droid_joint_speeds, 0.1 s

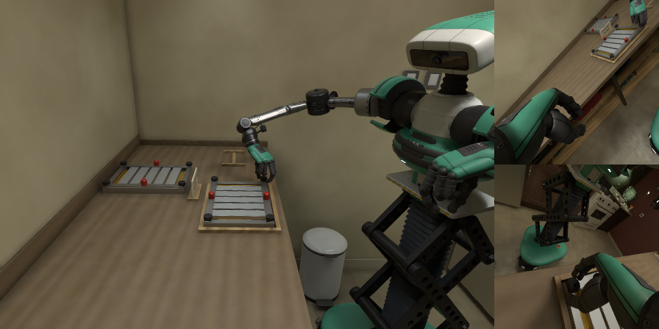R joints 81 62 -91 69 123 -92 -118, 445 -369 49, 2 2 -100, -52 85 0, 34, tips 15 22 125, 24 71 125, 6 72 125, -10 40 66, -22 39 59. L joints 70 115 -45 136 115 -62 -2, 327 310 285, -1 0 -100, -88 48 1, 16, tips 15 -31 125, 23 -61 126, 7 -62 126, -10 -40 66, -21 -39 59. Torso joints 300. Base. Camera 836 711 573, -26 -89 -38, -96 27 3

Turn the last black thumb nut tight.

[0.19, -0.50, -0.36, -0.16, -0.67, -0.62, -1.56, 0.64, 0.000, 0.000, 0.000, 0.000, 0.000, 0.000, 0.000, 0.000, 0.000, 0.000, 0.000, 0.000, 0.000, 0.000, 0.000, -0.04, 0.01, -0.08, 0.03, -0.05, 0.08, -0.01, 0.84, 0.000, 0.000, 0.000, 0.000, 0.000, 0.000, 0.000, 0.000, 0.000, 0.000, 0.000, 0.000, 0.000, 0.000, 0.000, 0.026, 0.000, 0.000, 0.00]
